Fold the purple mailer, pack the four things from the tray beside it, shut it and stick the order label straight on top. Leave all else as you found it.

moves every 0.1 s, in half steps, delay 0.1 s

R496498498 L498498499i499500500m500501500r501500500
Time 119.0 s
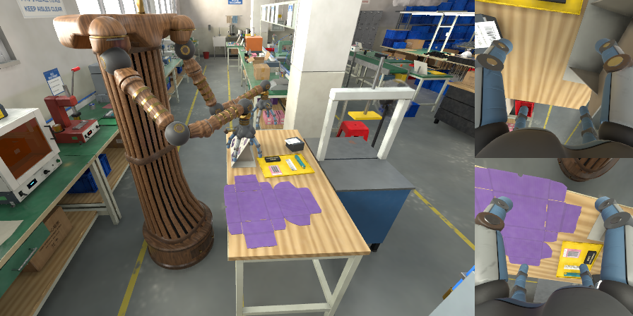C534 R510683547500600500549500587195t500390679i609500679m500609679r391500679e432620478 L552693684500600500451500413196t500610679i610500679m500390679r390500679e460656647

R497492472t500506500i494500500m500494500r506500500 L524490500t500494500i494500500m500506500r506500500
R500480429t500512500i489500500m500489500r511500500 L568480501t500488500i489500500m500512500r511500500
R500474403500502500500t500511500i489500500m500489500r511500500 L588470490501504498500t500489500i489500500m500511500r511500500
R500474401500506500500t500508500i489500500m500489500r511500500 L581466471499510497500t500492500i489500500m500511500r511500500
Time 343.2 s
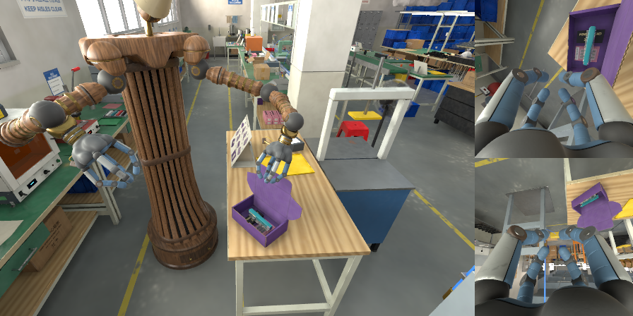C534 R412621398566575496559451564037t500472679i528499679m500528678r472500679e283606451 L536666460459587471511536593035t500527679i527500679m500473679r473500679e546606585

R528510493501484494500 L515474507478530496500
R529510494501484494500 L516474508478530499500
R528512493501484494500 L517476506478530499500
R529512494501484494500 L515476505478530496500
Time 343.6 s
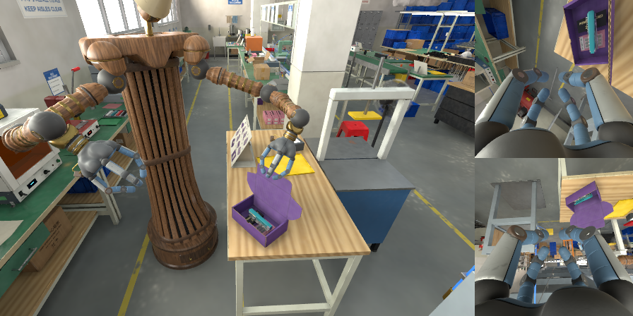C534 R419623396570572505548448570037t500472679i528499679m500528678r472500679e290610448 L539661461454582467532551580035t500527679i527500679m500473679r473500679e546608586

R529510494501484494500 L515476505476528495500
R528510493501484494500 L515476507476528495500
R528510493501484494500 L514474509476526495500e500500496
R528510493501484494500 L515474507474526495500
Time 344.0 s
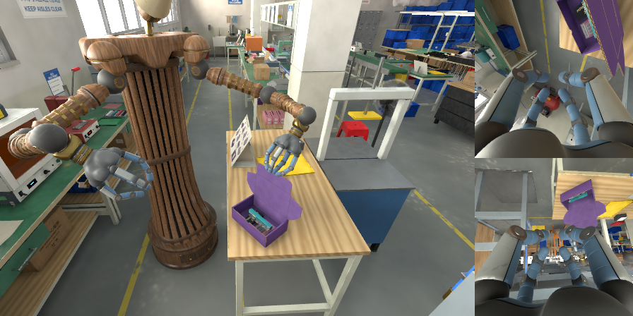C534 R425626394572568515536445575037t500472679i528499679m500528678r472500679e298613444 L543656461448577463549562561035t500527679i527500679m500473679r473500679e546609587

R528512496501484494500 L517474506474526495500
R529512494501484494500e545502483 L515476507474526495500
R530510492501484494500e548498482 L515476507474526495500
R529510494501484494500e550500483 L515476505474526495500
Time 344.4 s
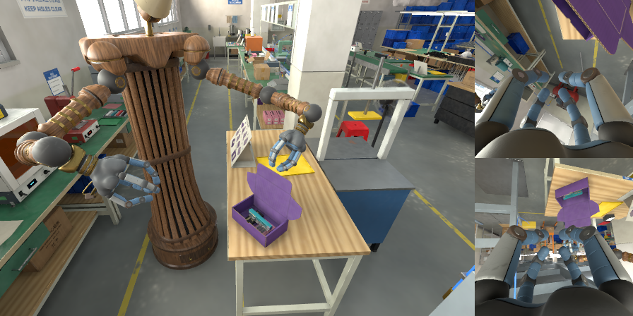C534 R431629392572565524525443578037t500472679i528499679m500528678r472500679e304614442 L546651462444572459560569540035t500527679i527500679m500473679r473500679e546610587

R529512494501486494500e553504485 L514474504474526495500
R528510491501486494500e556500484 L513474506472524494500
R528510493501484494500e559494483 L515474507470522493500
R529512494501484494500 L515476507470522493500
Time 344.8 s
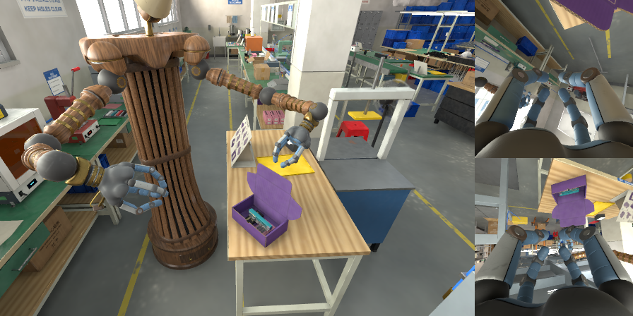C534 R438631390572561534511441580037t500472679i528499679m500528678r472500679e317614438 L549645462438565456569572509035t500527679i527500679m500473679r473500679e545611586

R529512494501484494500 L515476507471522491500
R529510494501484494500 L513476506471522491500
R529510494501484494500 L513474506470522493500
R529512494501484494500 L514474504470520493500
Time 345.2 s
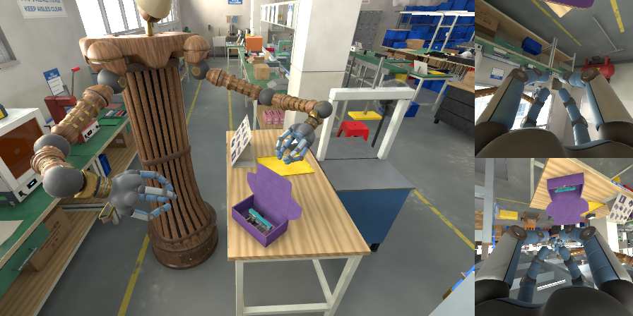C534 R445634388570557544498440580037t500472679i528499679m500528678r472500679e329612435 L553640463434559453573566481035t500527679i527500679m500473679r473500679e544612585

R522510495500488496500 L511480505477516494500
R512502499
L497494503
R496498505500500500500 L495496502500500500500
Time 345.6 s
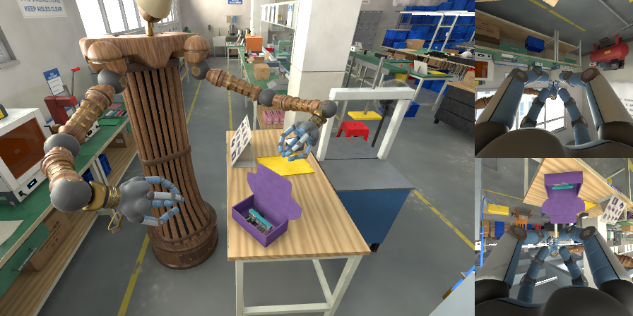C534 R449636387568555549491440579037t500472679i528499679m500528678r472500679e336611434 L555637463432554451572560466035t500527679i527500679m500473679r473500679e544612584

L497496503
hold
hold
R499498502
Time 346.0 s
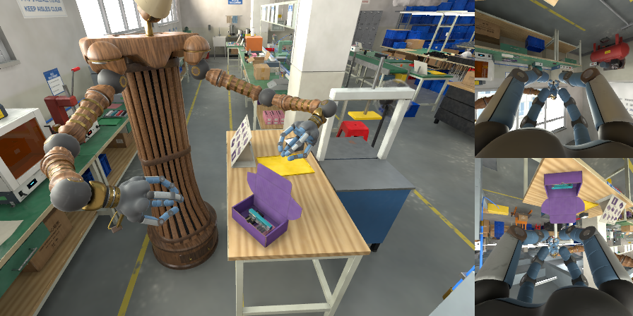C534 R449636387568554550490440579037t500472679i528499679m500528678r472500679e336611434 L555636463432554451572560466035t500527679i527500679m500473679r473500679e544612583

R500498500 L497498503
hold
hold
hold
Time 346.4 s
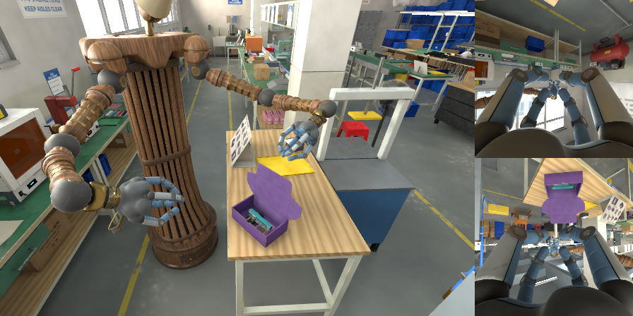C534 R449636386568555550491440579037t500472679i528499679m500528678r472500679e336611434 L555636463432554451572560466035t500527679i527500679m500473679r473500679e544612584

hold
B501497503
B501493506
B502488510
R496500500 B503484513
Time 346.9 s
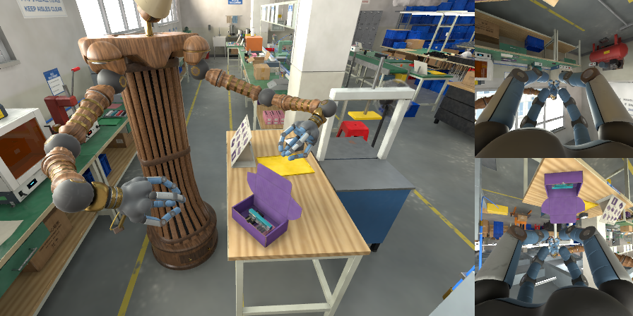C534 R451636386567555551489440579037t500472679i528499679m500528678r472500679e337611431 L555636464432554450573560467035t500527679i527500679m500473679r473500679e542612584

B504481517
B504477520
B504474524
B505470527
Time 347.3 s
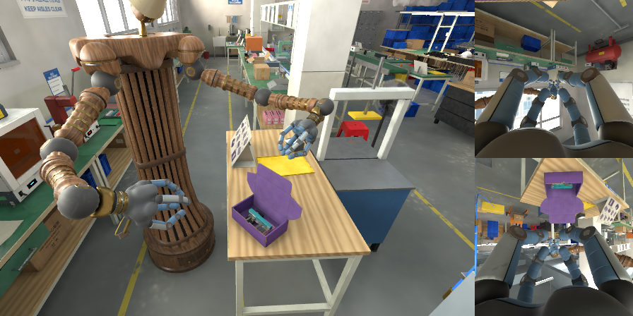C534 R456636383564555555484440578037t500472679i528499679m500528678r472500679e340611422 L556636467435554446575560472035t500527679i527500679m500473679r473500679e536612587

B507467530
B508463533
B508460536
B508457538
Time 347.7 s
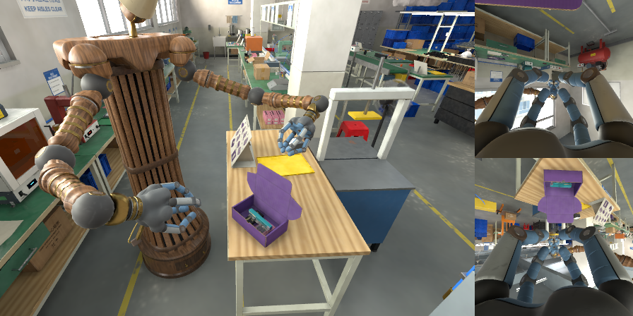C534 R466636380558555561477440576037t500472679i528499679m500528678r472500679e347611407 L557636474441554440577560479035t500527679i527500679m500473679r473500679e525612590

B509454541
B510450544
B511448547
B512446549
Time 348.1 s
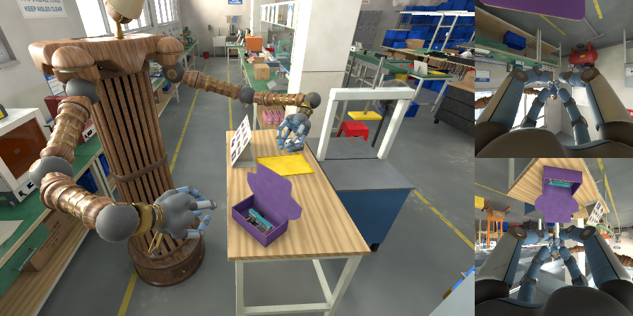C534 R479636377549555568467440573037t500472679i528499679m500528678r472500679e357611387 L556636482450554433579560489035t500527679i527500679m500473679r473500679e509612593

B512443551
B512441553
L496498500 B513439555
B514437556
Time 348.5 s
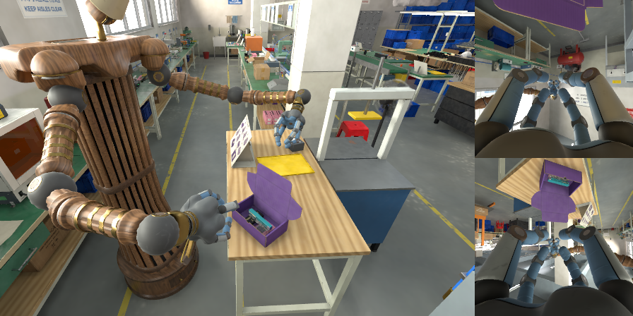C534 R495636375538555575456440566037t500472679i528499679m500528678r472500679e374611366 L555636491461554426580560502035t500527679i527500679m500473679r473500679e490612594

B514436558
B514435559
B515433560
B515432561
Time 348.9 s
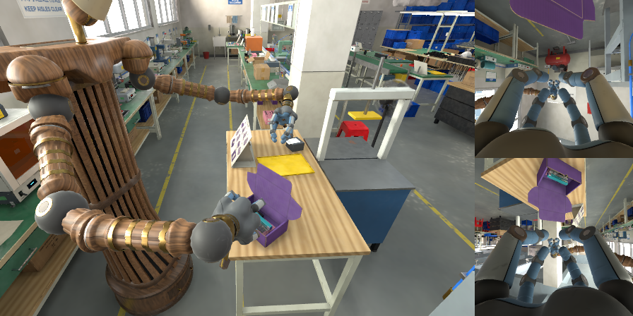C534 R513636377524555580444440557037t500472679i528499679m500528678r472500679e395611346 L551636502475554420578560517035t500527679i527500679m500473679r473500679e470612591

B515431562
B515431563
B516430563
B516430563
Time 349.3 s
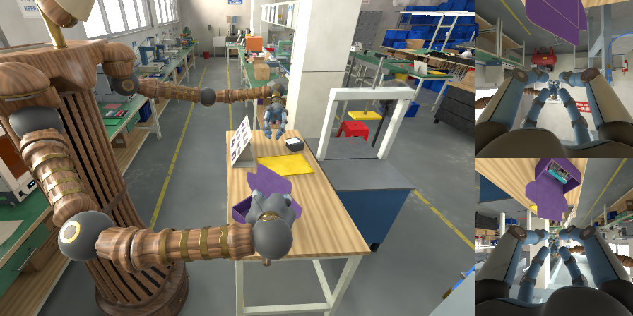C534 R532636382508555583435440546037t500472679i528499679m500528678r472500679e422611330 L545636512491554417574560531035t500527679i527500679m500473679r473500679e448612584

B516431562
B515431562
B515431562
B515432562
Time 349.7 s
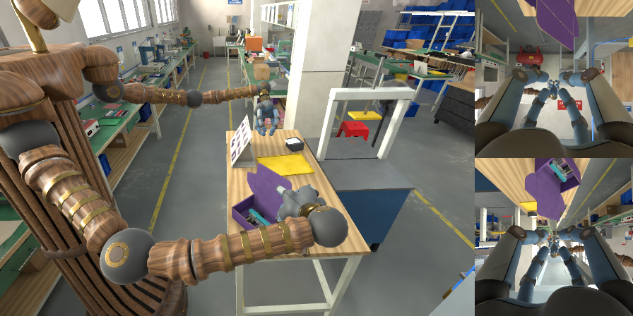C534 R549636390492555583427440532037t500472679i528499679m500528678r472500679e451611318 L538636520507554416566560545035t500527679i527500679m500473679r473500679e429612573

B515434560
B514435559
B514436558
B514437557
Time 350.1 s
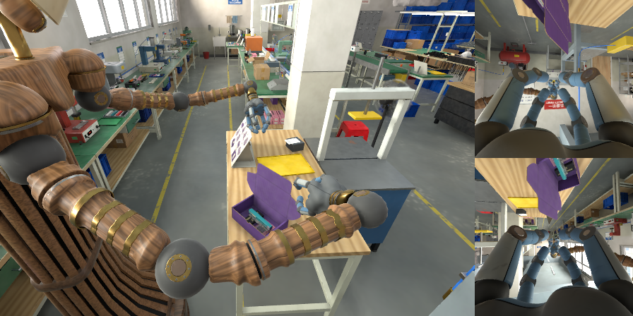C534 R562636400479554581423440520037t500472679i528499679m500528678r472500679e473611314 L530636527520554419558560555035t500527679i527500679m500473679r473500679e416612563

B513439555
B512441553
B512443551
B512445549
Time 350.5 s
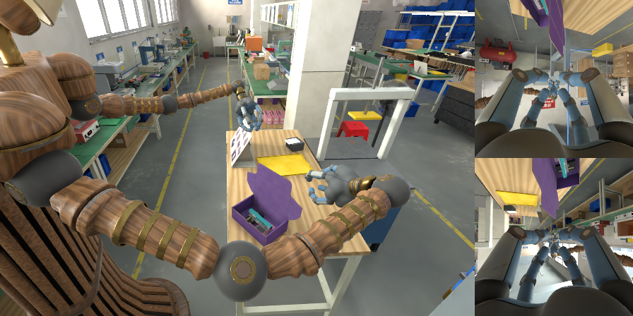C534 R576636414464554576420440506037t500472679i528499679m500528678r472500679e508611313 L521636532535554424547560564035t500527679i527500679m500473679r473500679e400612545

B511448546
B510451544
B509454541
B509457539
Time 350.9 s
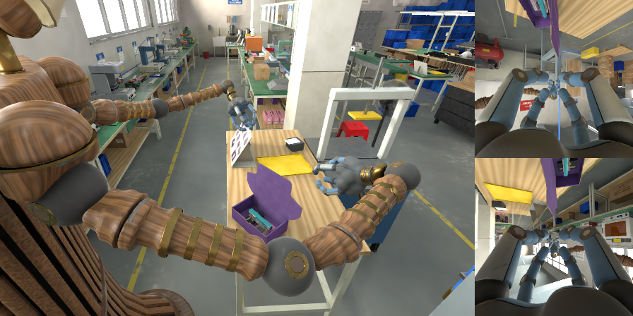C534 R584636425454554570420440495037t500472679i528499679m500528678r472500679e530611316 L513636535545554429538560570035t500527679i527500679m500473679r473500679e392612531

B508460536
B507463533
B506467530
B506470527
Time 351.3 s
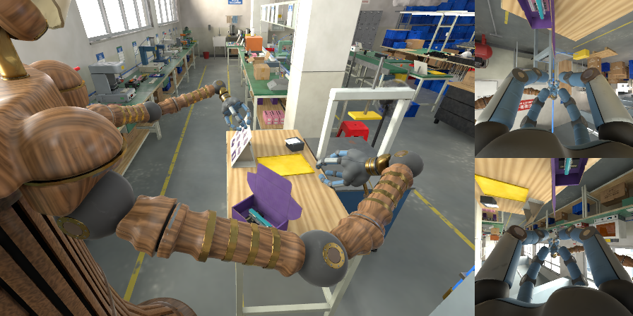C534 R588636434447554565421440487037t500472679i528499679m500528678r472500679e546611320 L507636537552554434531560574035t500527679i527500679m500473679r473500679e387612521

B505474524
B504477520
B503481517
B503485513
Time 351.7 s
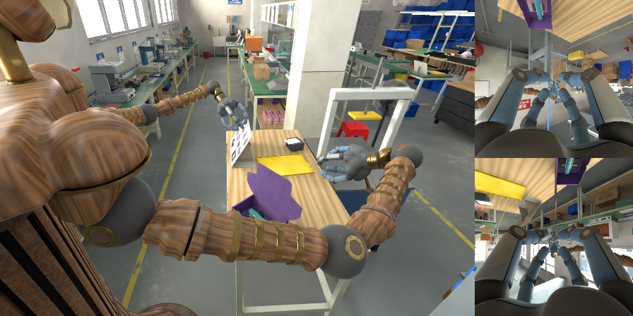C534 R591636440444555562422440482037t500472679i528499679m500528678r472500679e554611323 L504636537555554437526560575035t500527679i527500679m500473679r473500679e385612515

B502489510
B501493506
hold
hold
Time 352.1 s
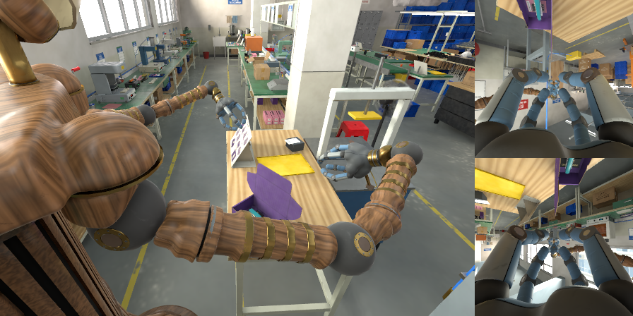C534 R592636442442554561423440480037t500472679i528499679m500528678r472500679e559611325 L502636537557554439524560576035t500527679i527500679m500473679r473500679e384612511

hold
R496502500 L496502498
R496510498e500506515 L499510497e515506500
R499518497e500516515 L499518497e515516500
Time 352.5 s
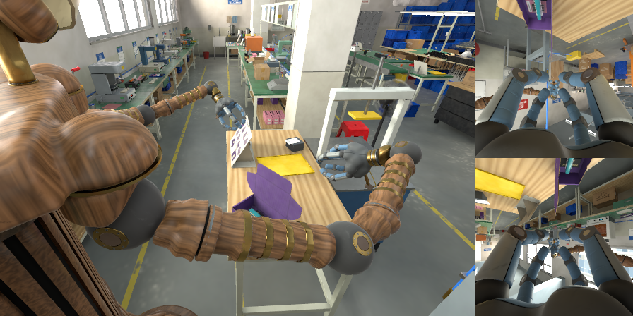C534 R591637443442555561423440480037t500472679i528499679m500528678r472500679e559612325 L502637538557554438525560576035t500527679i527500679m500473679r473500679e384613511

R500526496e500526515 L499526497e513526500
R499534497e500532515 L499534497e513532500
R496544498e500538515 L497544497e513538500
R496550498e498542514 L497550497e514542498
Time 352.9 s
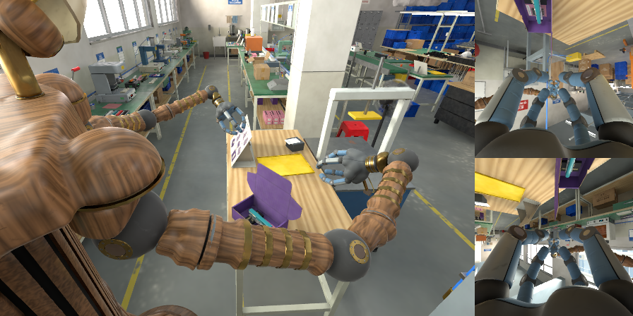C534 R592645442442555561423440480037t500472679i528499679m500528678r472500679e559620325 L502645537557554438524560576035t500527679i527500679m500473679r473500679e384621511

R496544498e500540515 L496544498e514540498
R496540498e500538515 L497540497e513538500
R497538497e500536515 L497538497e513536500
R497536497e500534513 L499536497e515534500
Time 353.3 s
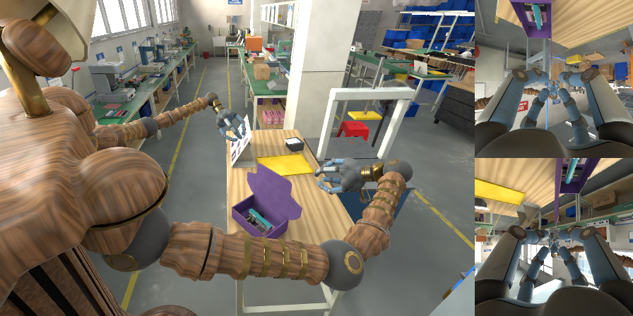C534 R591654443442555561423440480037t500472679i528499679m500528678r472500679e559627325 L502654537557554438525560576035t500527679i527500679m500473679r473500679e384628511

R499536497e502534514 L499538497e515534500
R498540499e500536515 L499540497e513536500
R496538498e500536515 L496538498e513536500
R496536498e500534513 L496536498e513534500
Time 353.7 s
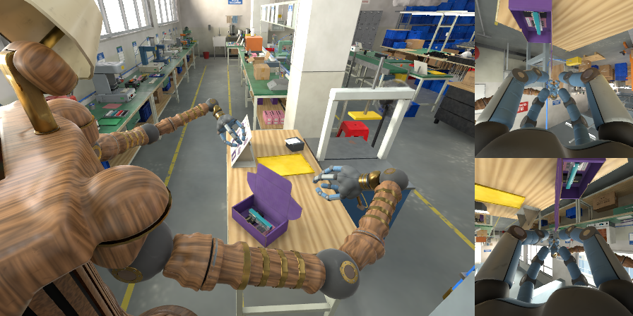C534 R591664443442555561423440480037t500472679i528499679m500528678r472500679e559638325 L502664537557554438524560576035t500527679i527500679m500473679r473500679e384639511

R497536497e500534513 L497536497e513534500
R499536497e500534515 L499536497e513532500
R499534497e500534515 L499534497e513532500
R496534498e500532513 L499534497e513534500
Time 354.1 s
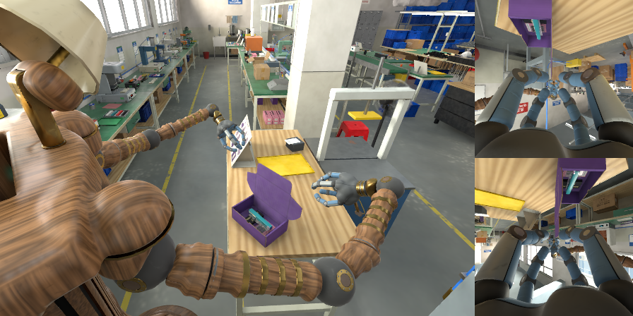C534 R592671442442555561423440480037t500472679i528499679m500528678r472500679e559644325 L502671537557554438524560576035t500527679i527500679m500473679r473500679e384646511

R496538498e500534513 L496538498e513536500
R498538499e500534513 L496538498e513536500
R498538499e500536513 L499538497e513536500
R496538498e500538513 L499538497e513536501
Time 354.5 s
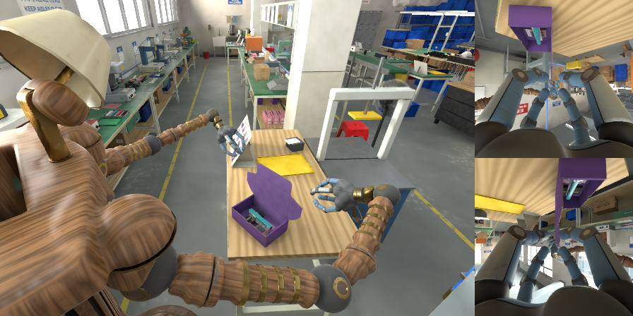C534 R591681443442555561423440480037t500472679i528499679m500528678r472500679e559655325 L502681537557554438525560576035t500527679i527500679m500473679r473500679e384656511

R497542497e500540513 L499542497e513538500
R499540497e500538513 L496540498e512538499
R499538497e500538513 L497538497e512536499
R496536498e500536513 L499536497e513534501
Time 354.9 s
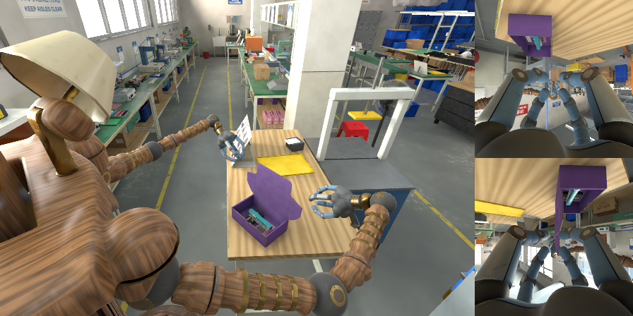C534 R592690442442555561423440480037t500472679i528499679m500528678r472500679e559664325 L502690537557554438525560576035t500527679i527500679m500473679r473500679e384665511

R496538498e500538513 L499538497e513536500
R498540499e500538513 L498540499e513538500
R498536499e500536513 L498536499e511538501
R499528497e501532512 L497528497e510534502
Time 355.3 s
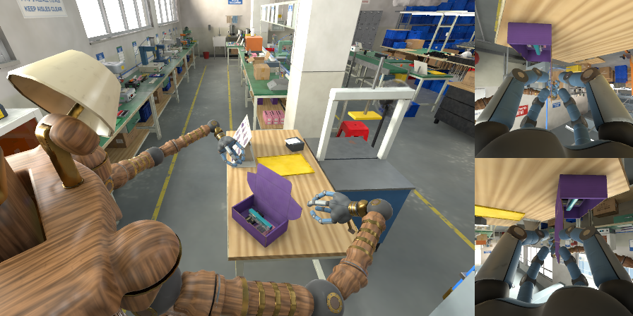C534 R591699443442555561423440480037t500472679i528499679m500528678r472500679e559673325 L502699538557554438524560576035t500527679i527500679m500473679r473500679e384674511

R497518497e501522512 L497518497e511522501
R497508497e499510511 L499508497e513508500
R496502498
hold
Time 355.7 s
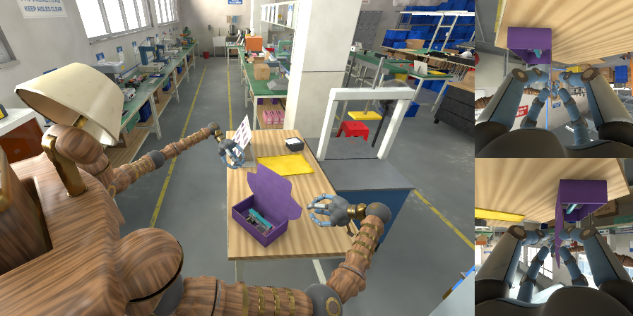C534 R591702442442555561423440480037t500472679i528499679m500528678r472500679e559676325 L502702537557554438525560576035t500527679i527500679m500473679r473500679e384678511

L496500498
hold
hold
R471518487500506500500 L520510472500504500500
R447536480500510500500 L541522449500510500500
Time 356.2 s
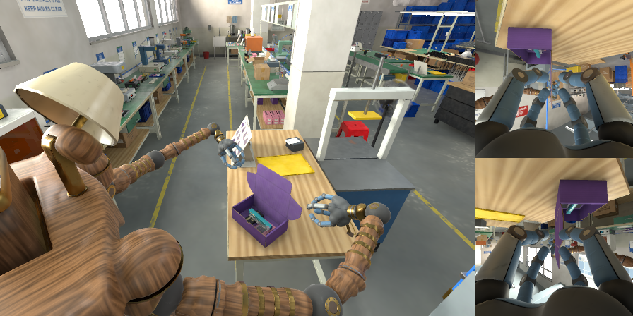C534 R591702443443555561422440481037t500472679i528499679m500528678r472500679e558679322 L502702537557554438525560576035t500527679i527500679m500473679r473500679e385679511

R447540495 L544528443
R460534521e489526504 L533526456500504500500e527512490
R464532536499500502500 L527528466e521510492
R466528535t500503500i497501499m500498500r502500500 L525526470t500497500i497500500m500503500r502500500
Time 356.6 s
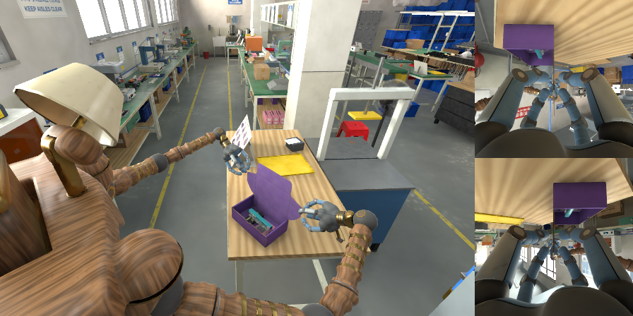C534 R581711444445555563422440484037t500472679i528499679m500528678r472500679e555687318 L511708526553554435529560574035t500527679i527500679m500473679r473500679e390682509

R477516520t500505500i494501499m500496500r504500500 L523526469t500495500i495500500m500505500r504500500
Rt500505500i495500500r504500500 L521522468t500495500i495500500r504500500
Rt500505500i496500500m500496500r505500500 L513512477t500495500i495500500m500505500r505500500
Rt500505500i496500500m500496500r505500500 Lt500495500i495500500m500505500r505500500
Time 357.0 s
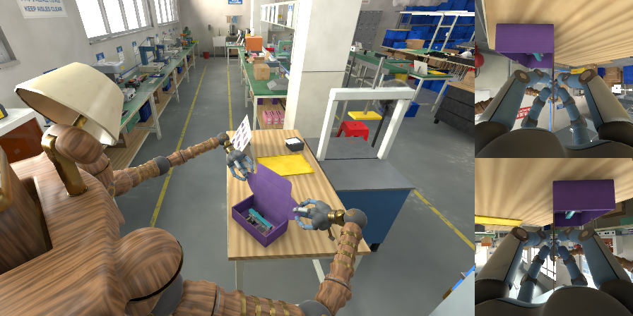C534 R577714448445554563422439484029t500477679i524500679m500526678r475500679e554689320 L516713521553554435529561574027t500523679i524500679m500477679r476500679e392685507

Rt500505500i495500500m500496500r505500500 Lt500495500i494500500m500505500r505500500
Rt500505500i495500500m500496500r505500500 Lt500495500i494500500m500506500r505500500
Rt500505500i495500500m500496500r505500500 Lt500495500i494500500m500506500r505500500
Rt500505500i495500500m500496500r505500500 Lt500495500i494500500m500506500r505500500
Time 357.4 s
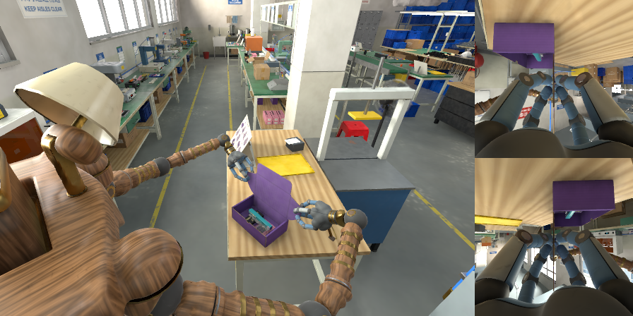C534 R577714448445554563422439484017t500484679i518500679m500521679r481500679e554689320 L516714520554554435529561574013t500516679i517500680m500483679r482500679e392686507

Rt500505500i495500500m500495500r505500500 Lt500495500i493500499m500506499r505500500
Rt500500499i494500500m500495500r506500500 Lt500500499i498500499m500501499r506500500
Rt500499499i499500499m500495500r506500499 Lr506500500
R496500498500502500500m500495500r502500499 L499498497500498500500t500489494i484501491m500516491r513500492
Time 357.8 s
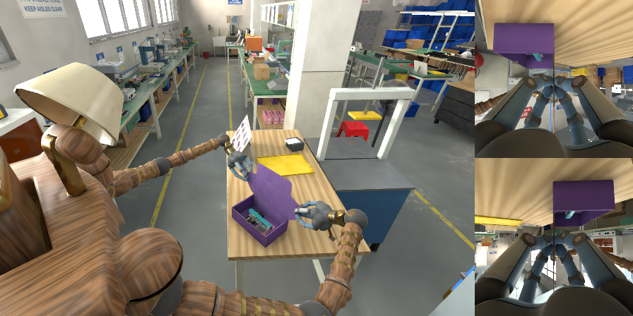C534 R578714448445554563422439484010t500486679i514500680m500515679r486500680e554689320 L516714520554554435529560574009t500514679i514499680m500485680r487500680e392686507

R488500492499514502500i497500499m500499500r502501499 L492500490499486502500t500480489i471501481m500529482r524499482
R480500486497528503500t500510495i483500492m500487492r515501491 L484500482498472504500t500474484i462501472m499537473r533499473e436536495
R473498483497534503500t500518489i471499482m499475482r528501481 L478498477497466503500i464501473e423542491
R472496485498536504500t500524484i465499473m499466474r536500472 L479496475495464502500
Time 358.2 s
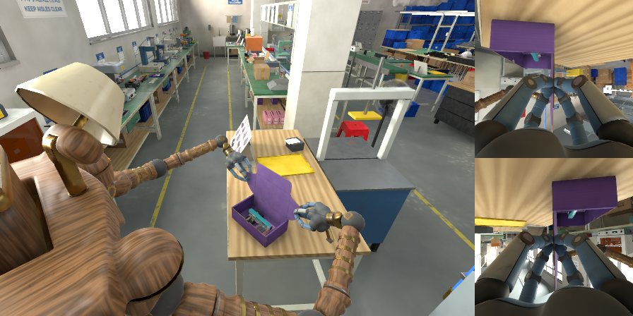C534 R575714446453555569422438496006t500487678i512501679m501513678r488499679e551695309 L515714518561555443517561577003t500511678i511499679m501488678r489500678e379693506

R473498487497534505500m499468475r535501474e477530445 L485496475495464502500
R473498492499534506500t500522485i466500475m499469476r534501475e479524451 L488498474495466502500m498535474
R472498494500534504500r533501475 L488498473495466502500
R468498494500534504500m498469477 L490498469493466501500
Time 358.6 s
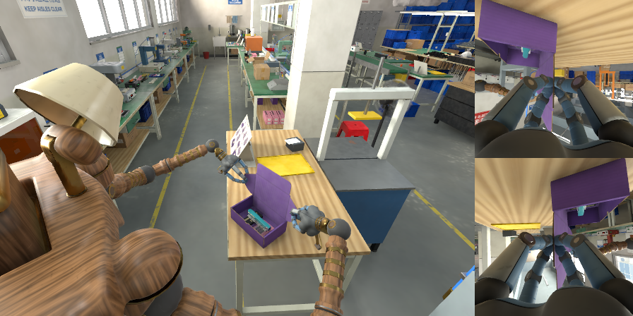C534 R571714444471555579426436518004t500488677i511500678m501511677r490499678e546701296 L512714514573555459495564577003t500511678i511499679m501488678r489500678e365701502

R466498498499534506500 L495500469493466501500
R468498503499534506500 L497500468494466499500
R469500505502534505500 L500500467494466499500e474524479
R469500505502534505500 L502500468494466499500
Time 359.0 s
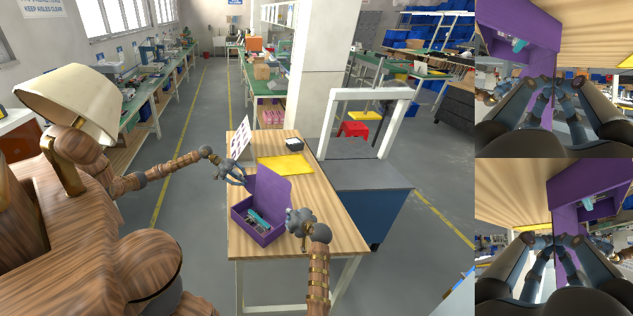C534 R566713444491555583435433537003t500488677i511501678m501511677r490499678e540707290 L510713508581554478475567570002t500510678i511499679m501488679r489500678e356707497

R468500507500534504500 L503500469496466500500
R469500510501534503500e478536514 L505502469497466501500
R473500512502534501500i466499474 L507502470498466499500
R473500512500532500500 L509502471498466499500
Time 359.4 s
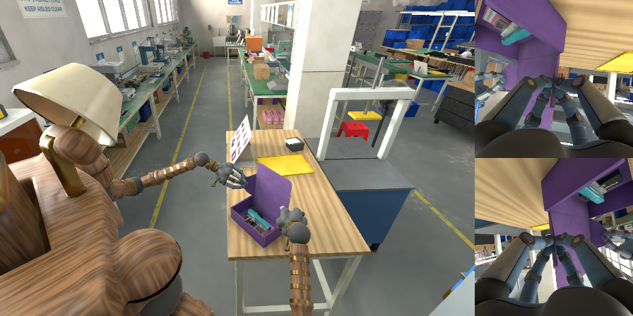C534 R561713445512554583449432552004t500489677i511501678m501512678r490499678e535715291 L511713504584554499457568559002t500510678i511498679m501488679r489500678e355714491

R474500514500532500500 L513502473500466500500t501478485i464503473r532499475
R473502516500534500500 L513502473500466500500
R475500517500534500500 L514502474500466500500
R476500520500534500500 L516502474500466500500
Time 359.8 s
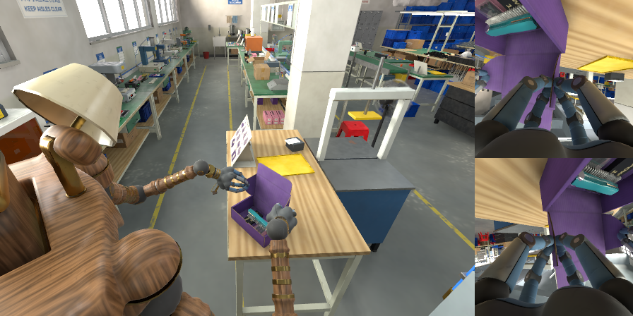C534 R557713447533554577464432563004t500489677i511501678m501512678r490498678e529724302 L512713499582554521443568546003t500510678i511499679m501488679r489501678e363723484

R476502520498534499500i466498474m497469477r533503475 L516502474500466500500
R475504517501532498500 L514504475503468499500e556522473
R475512506509520489500 L502512477509480489500t501478485i464504473r532497475e512538455
R475522493518506480500e429552467 L489522477518494480500e464560424
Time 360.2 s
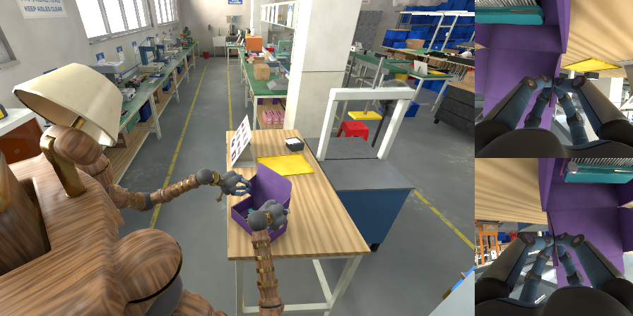C534 R554714450552553567479431570004t500489677i511501678m501512678r490498678e522731313 L515713496575553541435569532003t500510678i511498679m501488679r489501678e372730476

R474526484522498475500e418554440 L480528476522500475500e440564406
R476528485522498475500e428538432 L483530479522502475500e431546420
R478532485521498474500e435528435 L486532483522502475500t501478486m497536473e429526443
R481534489521498474500e436524438 L486536483522502475500t501478486e431516453
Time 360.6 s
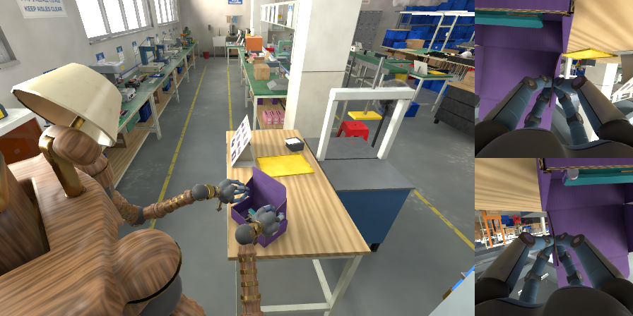C534 R550717447560534572469426560004t500489677i511501678m501512678r490499678e509738302 L511717493581534548445574540003t500510678i511498679m501488679r489501678e361740462

R483536490522498475500e447516443 L485538484522502475500t501478486e440518444
R483536490520496476500 L487536485522504477500t501478485r533497474e452516447
R489526491511492481500i465497473m496468476r533504475 L492526490517508486500t501479485e462500482
R497516492501488487500 L495516497512512497500t501479486m497537472e467484518
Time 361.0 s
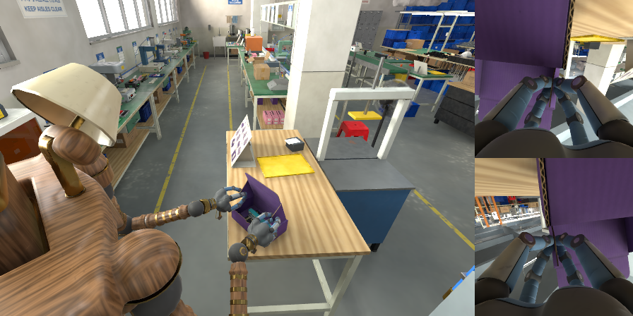C534 R547723444564509576454425547004t500489677i511501678m501512678r490499678e496742289 L508723490585508551461575553003t500510678i511498679m501488679r489501678e346743450

R503512495498484490500 L494512504508514502500t501479486i464505473r533496474e470476532
R503510495497486492500 L494510504508514502500t501479486e472476533
R500508496497490497500 L495508502505510503500t501479486e482482525
Lt501479486
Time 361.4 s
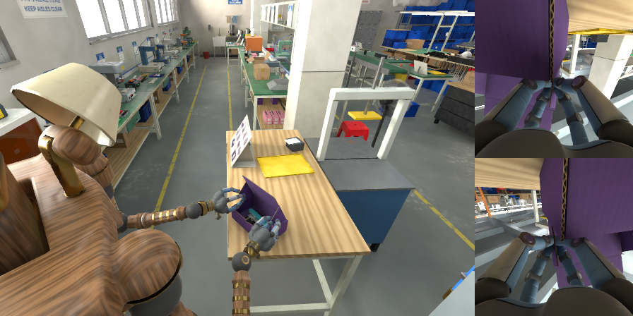C534 R547724443558505581445429544004t500489677i511501678m501512678r490499678e500738283 L506724491589505545465571561003t500510678i511498679m501488679r489501678e341739455

L501504498t502479486
R497504501 Lt502479486
Rt500516490i473497481m497475483r526504482 Lt502479486r533495474
Rt500505497i490499494m499491495r509502495 Lt502479486
Rt500499500i501500500m500501500r499500500 Lt502479486i464506472
